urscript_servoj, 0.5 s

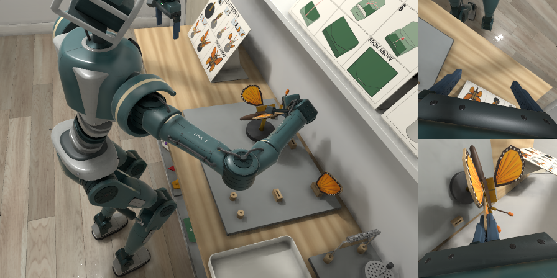R joints 81 77 -78 91 -60 57 -151, 527 -356 189, 45 57 -68, 22 67 71, 3. L joints 123 48 -99 113 -63 96 -115, 380 182 280, 0 0 -100, 0 100 0, 110. Torso joints 352. Base. Camera -310 -868 1003, 47 50 -73, 79 -61 10
servoj([1.4079, 1.3461, -1.3609, 1.5912, -1.0443, 1.0027, -2.6388]) # right
rq_move(247) # right
servoj([2.1516, 0.8307, -1.7221, 1.9757, -1.1070, 1.6760, -2.0004]) # left
rq_move(0) # left
set_torso([0.352])
set_base([0.000, 0.000, 0.0000])

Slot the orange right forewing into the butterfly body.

servoj([1.3943, 1.3101, -1.3694, 1.5712, -1.0501, 0.9958, -2.6228]) # right
rq_move(254) # right
set_base([0.000, 0.000, 0.0002])
